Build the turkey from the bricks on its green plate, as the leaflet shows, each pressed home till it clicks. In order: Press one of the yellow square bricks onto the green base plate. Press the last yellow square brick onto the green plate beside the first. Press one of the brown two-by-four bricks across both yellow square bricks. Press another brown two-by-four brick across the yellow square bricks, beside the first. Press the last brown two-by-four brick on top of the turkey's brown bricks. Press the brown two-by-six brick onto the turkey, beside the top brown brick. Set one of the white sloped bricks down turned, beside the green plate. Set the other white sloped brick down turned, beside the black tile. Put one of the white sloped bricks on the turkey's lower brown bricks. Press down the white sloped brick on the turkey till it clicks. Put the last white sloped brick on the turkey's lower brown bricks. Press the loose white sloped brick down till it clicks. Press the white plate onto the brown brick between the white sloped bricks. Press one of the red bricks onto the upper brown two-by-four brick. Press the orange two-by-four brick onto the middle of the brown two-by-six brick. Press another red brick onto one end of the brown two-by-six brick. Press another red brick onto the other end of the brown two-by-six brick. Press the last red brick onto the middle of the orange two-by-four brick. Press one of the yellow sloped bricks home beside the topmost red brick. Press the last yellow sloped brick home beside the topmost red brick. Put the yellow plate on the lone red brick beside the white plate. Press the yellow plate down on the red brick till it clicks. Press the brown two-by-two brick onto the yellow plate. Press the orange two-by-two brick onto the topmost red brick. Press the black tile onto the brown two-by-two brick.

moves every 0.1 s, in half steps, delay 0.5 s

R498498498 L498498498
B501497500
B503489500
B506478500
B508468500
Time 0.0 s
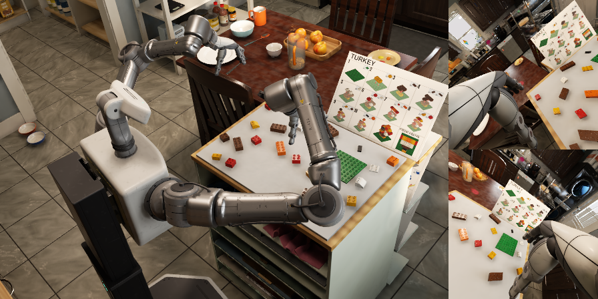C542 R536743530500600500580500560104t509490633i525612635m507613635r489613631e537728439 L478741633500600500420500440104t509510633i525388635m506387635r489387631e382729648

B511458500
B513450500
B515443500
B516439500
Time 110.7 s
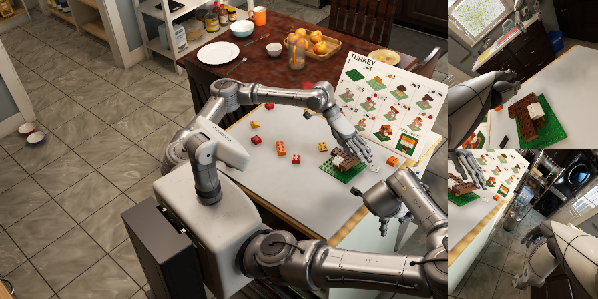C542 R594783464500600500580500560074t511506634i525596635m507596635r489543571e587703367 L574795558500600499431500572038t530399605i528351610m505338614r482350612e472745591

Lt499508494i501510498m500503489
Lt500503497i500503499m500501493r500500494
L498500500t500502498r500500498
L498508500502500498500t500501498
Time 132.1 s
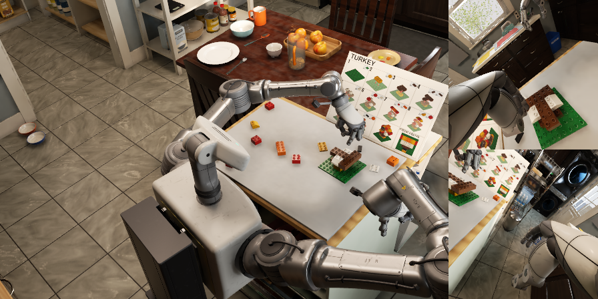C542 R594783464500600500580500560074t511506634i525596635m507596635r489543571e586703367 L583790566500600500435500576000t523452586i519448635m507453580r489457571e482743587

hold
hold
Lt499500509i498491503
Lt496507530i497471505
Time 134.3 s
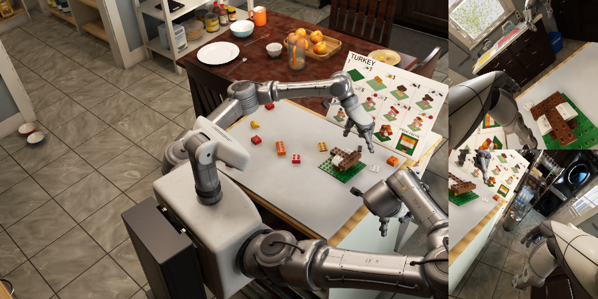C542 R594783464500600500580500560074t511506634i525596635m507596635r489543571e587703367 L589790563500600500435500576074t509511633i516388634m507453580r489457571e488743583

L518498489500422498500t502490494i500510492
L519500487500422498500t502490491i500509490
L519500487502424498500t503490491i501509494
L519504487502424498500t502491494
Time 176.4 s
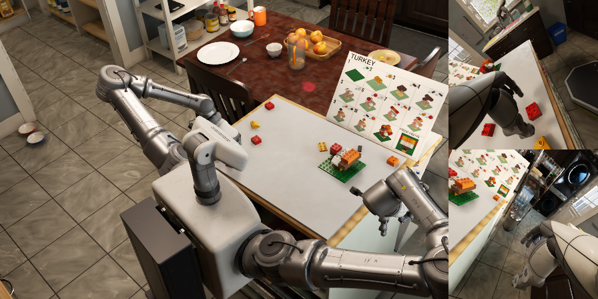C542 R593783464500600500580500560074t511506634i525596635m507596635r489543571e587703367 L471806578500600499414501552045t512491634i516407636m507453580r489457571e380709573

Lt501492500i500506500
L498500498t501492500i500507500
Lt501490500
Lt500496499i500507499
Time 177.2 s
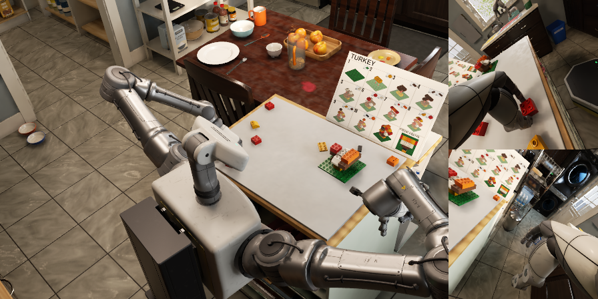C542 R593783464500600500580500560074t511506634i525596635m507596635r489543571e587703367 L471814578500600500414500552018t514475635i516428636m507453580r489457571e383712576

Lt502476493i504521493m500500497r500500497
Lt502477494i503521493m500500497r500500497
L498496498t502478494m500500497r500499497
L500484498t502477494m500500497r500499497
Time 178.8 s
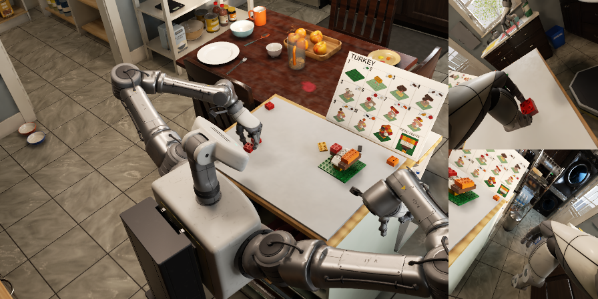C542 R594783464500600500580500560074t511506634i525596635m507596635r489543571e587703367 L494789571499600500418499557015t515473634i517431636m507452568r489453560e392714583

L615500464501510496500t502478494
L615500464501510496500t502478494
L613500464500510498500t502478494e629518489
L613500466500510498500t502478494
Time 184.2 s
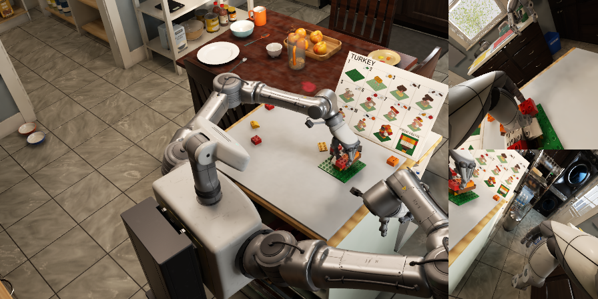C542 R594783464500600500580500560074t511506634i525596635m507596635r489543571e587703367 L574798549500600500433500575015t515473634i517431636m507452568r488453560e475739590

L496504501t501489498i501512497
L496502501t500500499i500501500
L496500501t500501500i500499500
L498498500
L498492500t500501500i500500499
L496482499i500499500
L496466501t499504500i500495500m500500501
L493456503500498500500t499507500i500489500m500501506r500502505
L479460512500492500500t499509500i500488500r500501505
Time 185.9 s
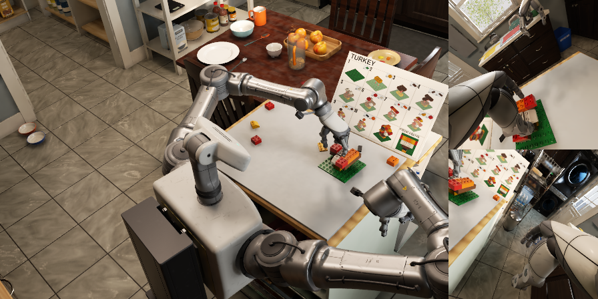C542 R594783464500600500580500560074t511506634i525596635m507596635r489543571e586703367 L567788554500600500424500565039t512488634i516412636m507453577r489455567e464731593

L399520574500448502500
L400534572500448502500e406490479
L399544574500448500500
L402550572500448500500
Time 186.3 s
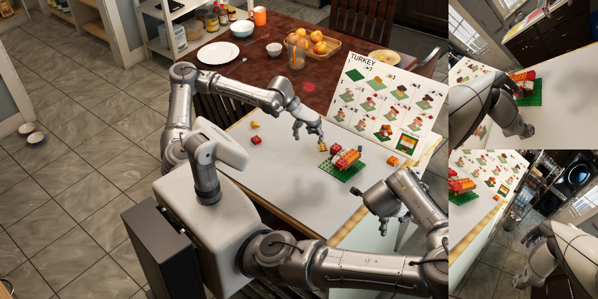C542 R593783464500600500580500560074t511506634i525596635m507596635r489543571e586703367 L543788572501600500404500527045t512491634i516408636m507453580r489457571e436727597

L402552572500448502500
L414544562502456500500
L430532551502464500500
L455520532500476500500
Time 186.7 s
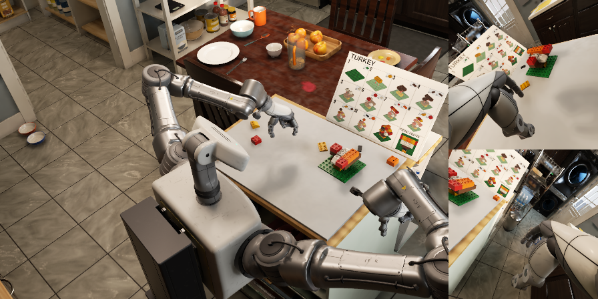C542 R594783464500600500580500560074t511506634i525596635m507596635r489543571e587703367 L522794589500600500401500488045t512491634i516408636m507453580r489457571e412725593

L476510516500488500500
L491502504502494502500
hold
hold
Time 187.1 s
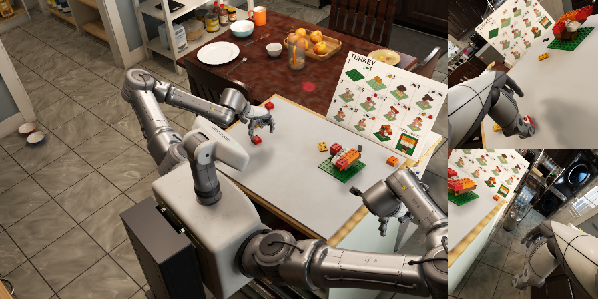C542 R593783464500600500580500560074t511506634i525596635m507596635r489543571e587703367 L502804603500600500411500454045t512491634i516408636m507453580r489457571e396724587

hold
hold
hold
hold
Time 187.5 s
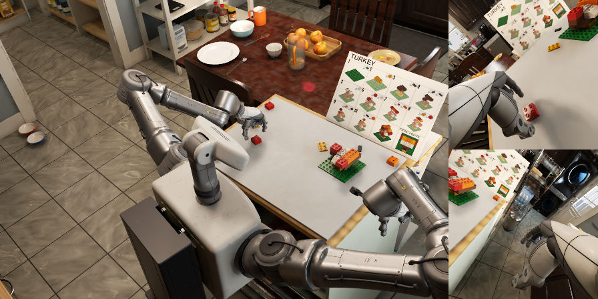C542 R594783464500600500580500560074t511506634i525596635m507596635r489543571e587703367 L497806607500600500416500446045t512491634i516408636m507453580r489457571e393723585

hold
hold
L500498498
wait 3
L501510496t500498500i500503500
L503522495500502498500t501495500i500506500
L503528496t502492500i500509500
L500526498t502490500i500510500
L500520498t502491500i500511500
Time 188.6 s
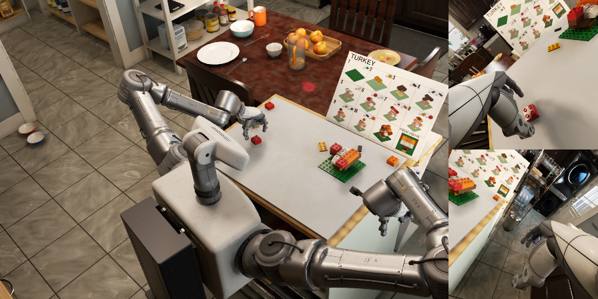C542 R594783464500600500580500560074t511506634i525596635m507596635r489543571e587703367 L498806607500600500416500446045t512491634i516408636m507453580r489457571e393723585

L498512500t501493500i500511500
Lt501493500i500511499
L498500498t501492500i500506499
Lt502491500i500505500
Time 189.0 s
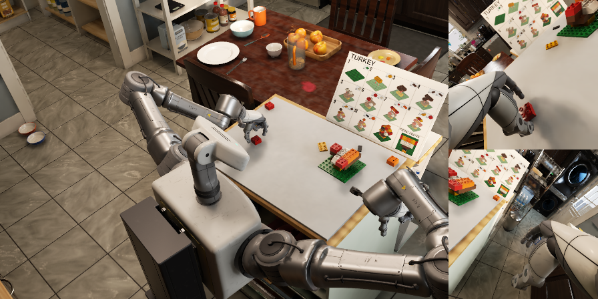C542 R594783464500600500580500560074t511506634i525596635m507596635r489543571e587703367 L498811606500600500415500447035t513485634i516415636m507453580r489457571e394725586

Lt500499499i501504499
Lt500493498i502513497m500500497r500500498
Lt501485495i503520493r500500497
Lt501480495i502519494m500500496r500500497
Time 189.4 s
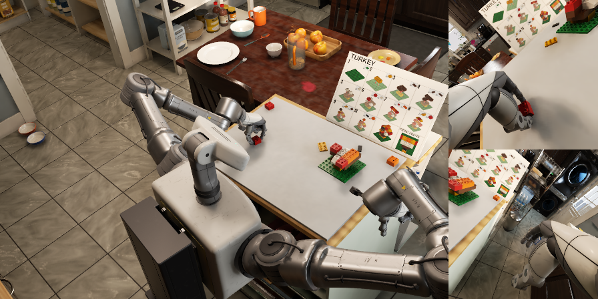C542 R593783464500600500580500560074t511506634i525596635m507596635r489543571e587703367 L498814607500600500415500447018t514475634i517429635m507453580r489457571e395727587

Lt502478494i503519493m500500497r500500497
Lt502479495m500500497r500500497
Lt502479495m500500497r500500497
L500496498t502479494m500500497r500499497
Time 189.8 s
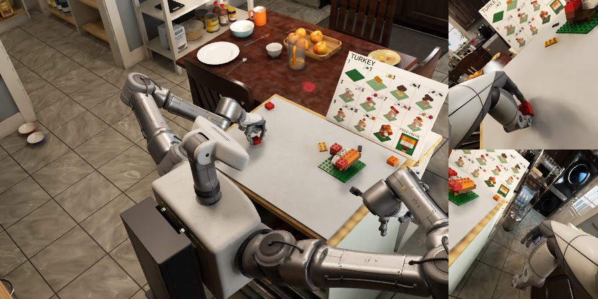C542 R594783464500600500580500560074t511506634i525596635m507596635r489543571e587703367 L498814607500600500415500447016t514474634i517431635m507453578r489457570e395727587

L503484496t502479494m500500497r500499497
L507466493500502500500t502479494m500500497r500499497
L523440486500510500500t502480494i502520493m500500497
L546418477500520500500t502480494m500499497r500499498
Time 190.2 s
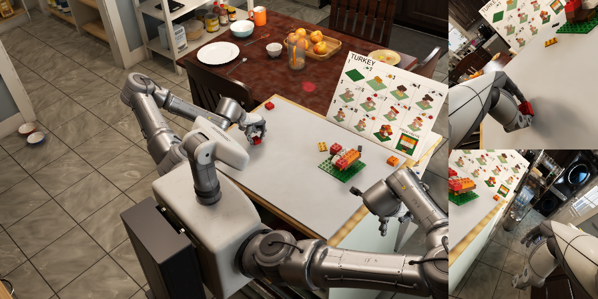C542 R593783464500600500580500560074t511506634i525596635m507596635r489543571e587703367 L498814607500600500415500447015t515474634i518432635m507453574r489456566e395727587

L573408464500532500500t502480494
L593412454500540500500t502479495r500498499e567486524
L602432449500544500500t502479495e586496530
L606456448500546500500t502479495
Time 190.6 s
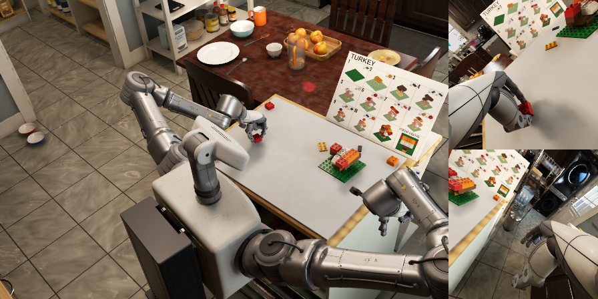C542 R593783464500600500580500560074t511506634i525596635m507596635r489543571e587703367 L500809606500600500415500448015t515473634i518432635m507452570r489455562e395726587

L604480450500546500500t502479494
L604492448500546500500t502479494
L604498448500546500500t502479494
L604498448500546498500t502479494
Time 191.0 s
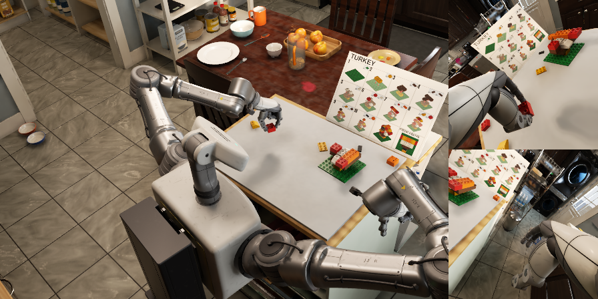C542 R593783464500600500580500560074t511506634i525596635m507596635r489543571e587703367 L517791598501600500404501471016t515473634i517432635m507452568r489454560e402722589

L604498448500546498500t502479494
L604498448500544498500t502479494e624518492
L606496448500544498500t502479494e632518482
L604496450500546498500t502479494e634524472
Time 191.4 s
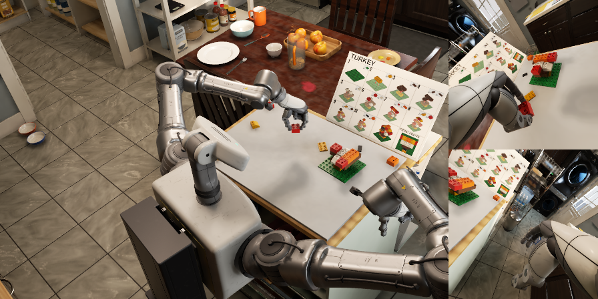C542 R594783464500600500580500560074t511506634i525596635m507596635r489543571e587703367 L540787587499600500400499505016t515473634i517432635m507452568r489453560e424725596

L602498451500546498500t502479494e632528461
L595498452500542498500t502479494
L577506461502534498500t502479494
L555514470502524498500t502479494
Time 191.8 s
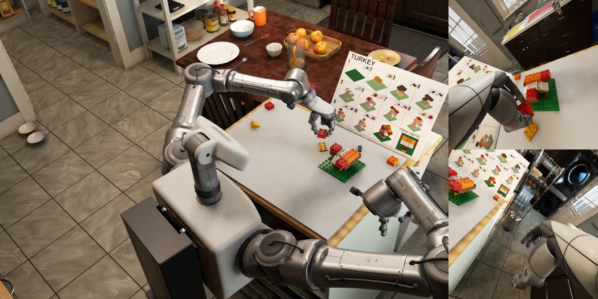C542 R594783464500600500580500560074t511506634i525596635m507596635r489543571e587703367 L560787578500600500406500535016t515473634i517432635m507452568r489453560e450729596

L530526484500514498500t502479494
L509536494500506498500t502479494
L500532500
L496520501
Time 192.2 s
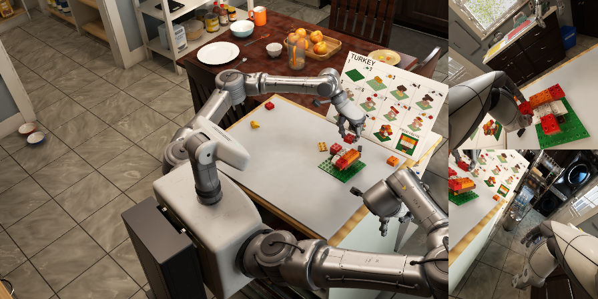C542 R594783464500600500580500560074t511506634i525596635m507596635r489543571e587703367 L585787566500600499425500567016t515473634i517432635m507452568r489453560e478734589

L496508499
hold
hold
hold
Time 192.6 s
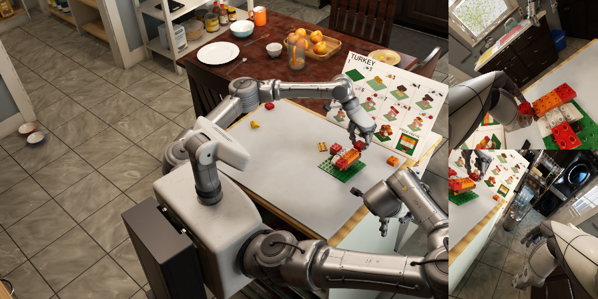C542 R594783464500600500580500560074t511506634i525596635m507596635r489543571e587703367 L591794563500600500432500573016t515473634i517432635m507452568r489453560e489740583

hold
hold
hold
hold
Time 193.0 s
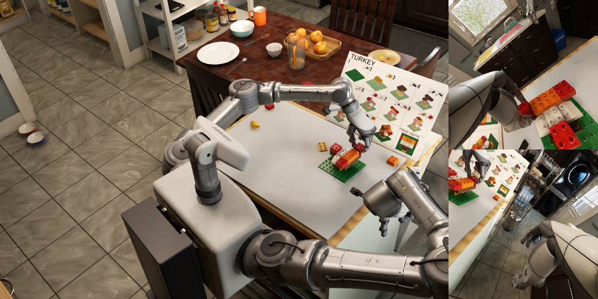C542 R594783464500600500580500560074t511506634i525596635m507596635r489543571e586703367 L591796563500600500432500573016t515473634i517432635m507452568r489453560e489741583

hold
L496496501
hold
L496498501
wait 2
L494500499502500500500
L493502496
L493502496502500498500
hold
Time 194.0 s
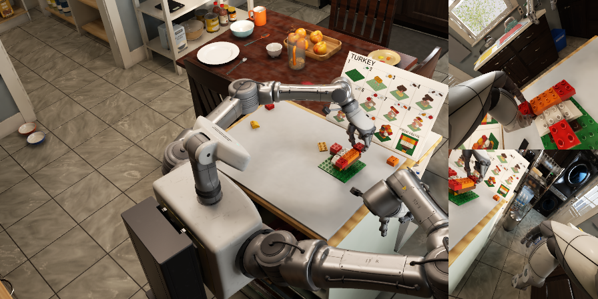C542 R594783464500600500580500560074t511506634i525596635m507596635r489543571e587703367 L591796563500600500432500573016t515473634i517432635m507452568r489453560e489741583

hold
L496500499
L496502499
L496502499
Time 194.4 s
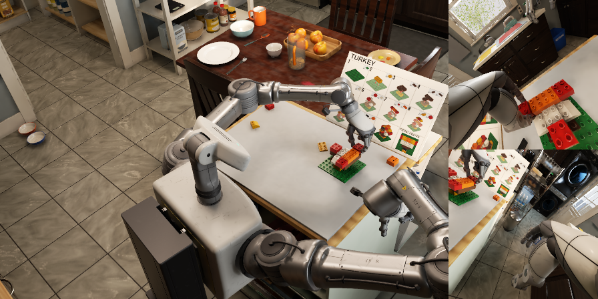C542 R594783464500600500580500560074t511506634i525596635m507596635r489543571e587703367 L591796563500600501432499573016t515473634i517432635m507452568r489453560e488741583

L496502499
hold
hold
hold
